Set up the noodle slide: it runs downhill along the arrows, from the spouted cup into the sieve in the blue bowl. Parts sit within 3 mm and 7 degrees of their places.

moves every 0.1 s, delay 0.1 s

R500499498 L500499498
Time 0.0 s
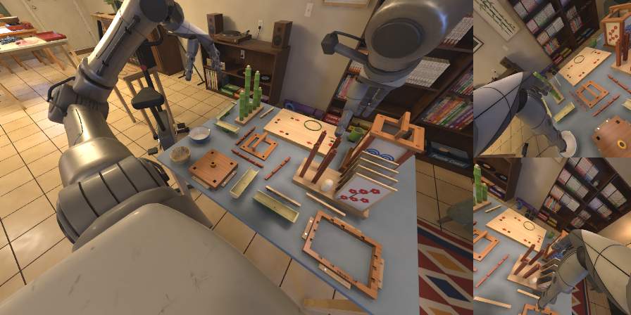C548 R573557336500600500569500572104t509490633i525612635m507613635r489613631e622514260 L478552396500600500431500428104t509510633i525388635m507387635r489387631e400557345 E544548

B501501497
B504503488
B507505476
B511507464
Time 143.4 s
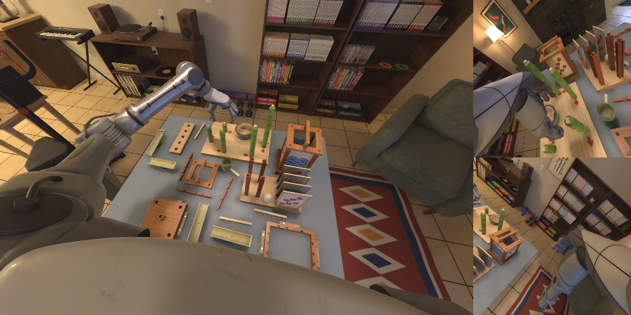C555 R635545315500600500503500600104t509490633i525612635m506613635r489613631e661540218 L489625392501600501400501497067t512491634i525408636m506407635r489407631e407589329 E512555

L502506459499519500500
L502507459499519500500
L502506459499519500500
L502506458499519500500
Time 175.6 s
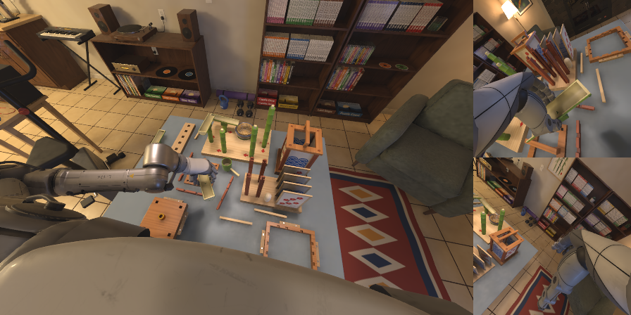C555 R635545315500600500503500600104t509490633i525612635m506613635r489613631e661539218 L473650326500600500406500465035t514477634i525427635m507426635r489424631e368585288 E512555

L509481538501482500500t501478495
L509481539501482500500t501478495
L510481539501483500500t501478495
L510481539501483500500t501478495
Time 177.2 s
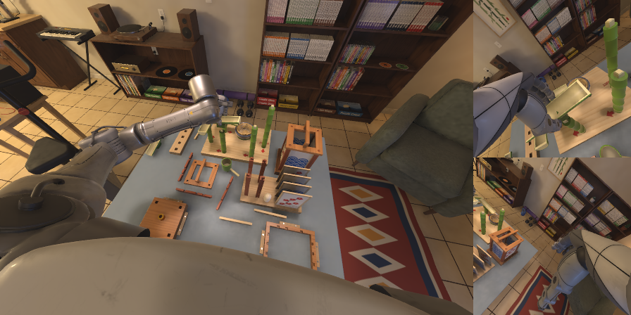C555 R635545315500600500503500600104t509490633i525612635m506613635r489613631e661540217 L488625392500600499481499402034t514477634i525427635m507426635r489424631e406595325 E512555

L498504498t501478495
L499500499501500500500t501478495
L499500499t501478495
Lt501478495
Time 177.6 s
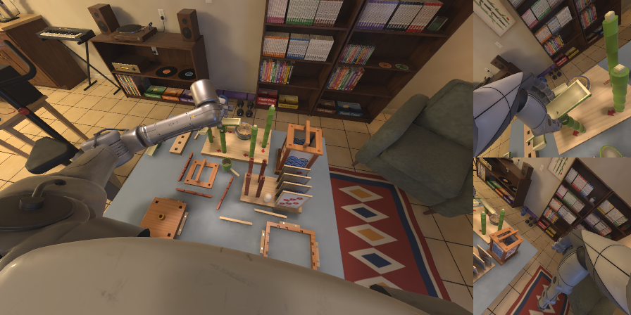C555 R635545315500600500503500600104t509490633i525612635m506613635r489613631e661540218 L488627392500600500481500402034t514477634i525427635m507426635r489424631e407597325 E512555

Lt501478495
Lt501478495
L498499499t501478495
L498499499t501478495
L498499499t501478495
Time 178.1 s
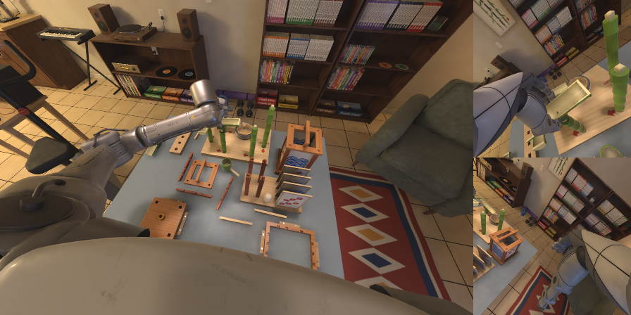C555 R635545315500600500503500600104t509490633i525612635m506613635r489613631e661540218 L488627392500600500481500402034t514477634i525427635m507426635r489424631e407597324 E512555

Lt501478495
Lt501478495
Lt501478495
L499500498t501478495
L499502498t501478495
L499504498t501478495
L499505499t501478495
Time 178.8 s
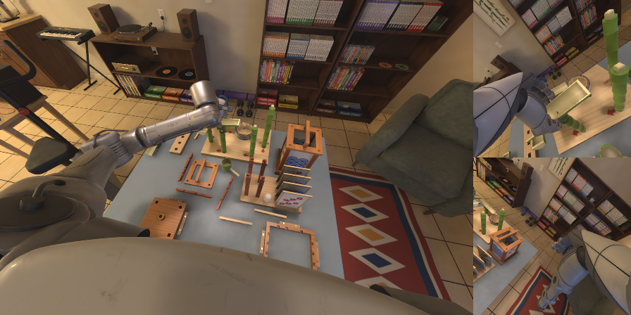C555 R635545315500600500503500600104t509490633i525612635m506613635r489613631e661540218 L488628392500600500481500402034t514477634i525427635m507426635r489424631e407597324 E512555

L499505499t501478495
L499505499t501478495
L499505499t501478495r501504499
L499505499t501478495
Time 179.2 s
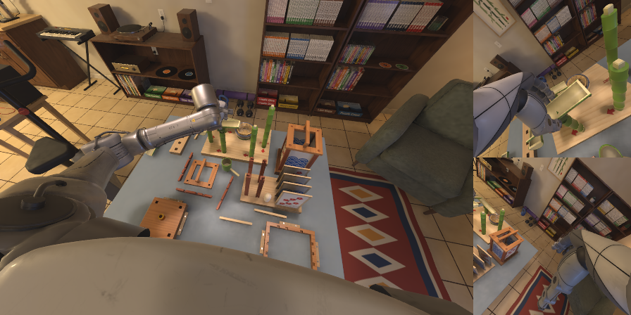C555 R635545315500600500503500600104t509490633i525612635m506613635r489613631e661540218 L488630392500600500481500402034t514477634i525427635m507426635r489424631e407598323 E512555

L498505499t500478495
L498504499t501478495r500504499
L499503499t501478495
Lt501478495
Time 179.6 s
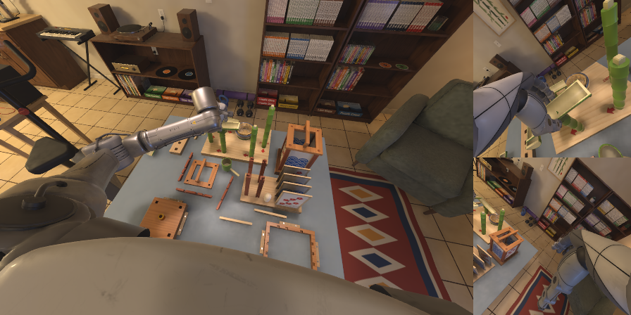C555 R635545315500600500503500600104t509490633i525612635m506613635r489613631e661540218 L488633392500600500481500402034t514477634i525427635m507426635r489424631e407599322 E512555

Lt501478495
Lt501478495
Lt501478495
Lt500489498i499505499m500504499r500502500
L499500499t500501500i500501500m500501500r500501500
Li500499500m500499500r500499500
hold
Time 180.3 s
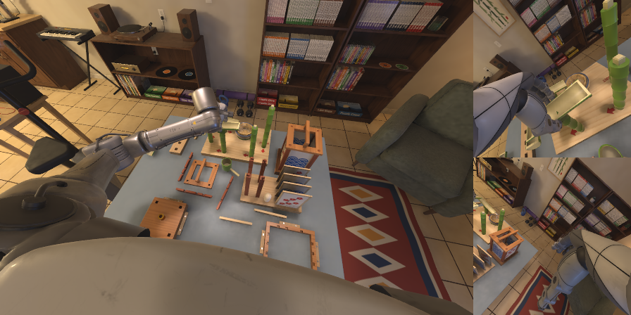C555 R635545315500600500503500600104t509490633i525612635m506613635r489613631e661540218 L488633392500600500481500402036t514478634i525427635m507426635r489424631e407600322 E512555

Lt500499500i500498500m500498500r500498500
Lt500501500r500498500
L499496499t499504500i500495500m500495500r500495500
L499491499t499507500i500490500m500491500r500492500
L496484500500499500500t499509500i500487500m500488500r500490500
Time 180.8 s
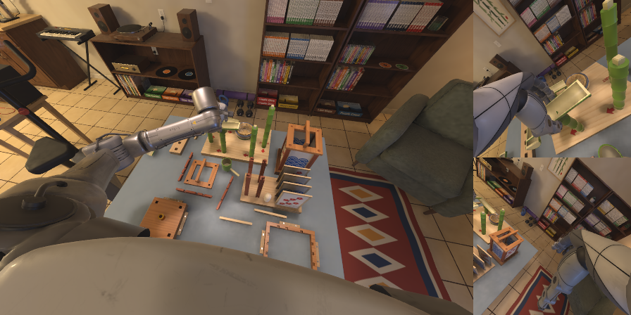C555 R635545315500600500503500600104t509490633i525612635m506613635r489613631e661540218 L488632392500600500481500402043t513481634i525422635m507421635r489419631e407599322 E512555

L491478500500497500500t498510500i500487500m500488500r500489500
L481481502500493500500t499507500
L468490504500487500500t500503500
L458499506500483500500e484497492
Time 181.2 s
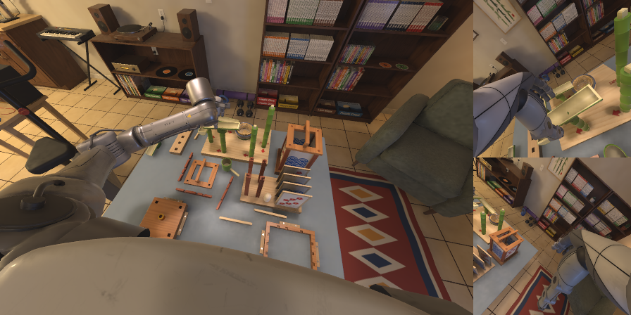C555 R635545315500600500503500600104t509490633i525612635m506613635r489613631e661540218 L484625393500600500486500401066t512491634i525409636m507409635r489408631e405596323 E512555

L455502507500482500500e484497491
L456504506500482500500e486499490
L456508506500482500500
L456512506500482501500
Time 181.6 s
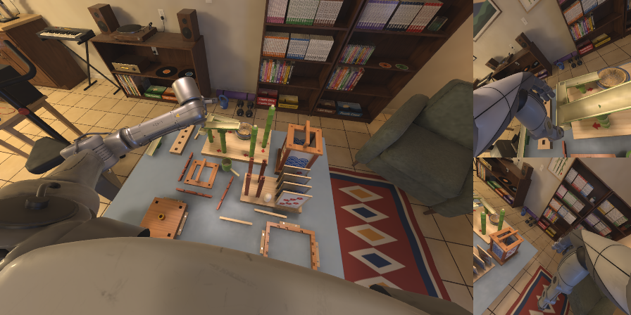C555 R635545315500600500503500600104t509490633i525612635m506613635r489613631e661540218 L464626396501600500516500401068t512491634i525408635m507408635r489407631e398596319 E512555

L457516506500482501500
L457520506500482500500
L456521507500482500500
L456521506500482501500e495504492
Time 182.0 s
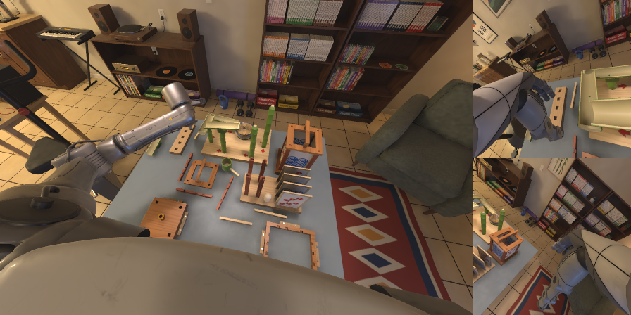C555 R635545315500600500503500600104t509490633i525612635m506613635r489613631e661540218 L445634399501600500542499409068t512491634i525408635m507408635r489407631e393598313 E512555

L457520506501482501500e496503494
L457520506501482501500e498505494
L456521506500482500500e500505496
L457520506500482500500e501504498
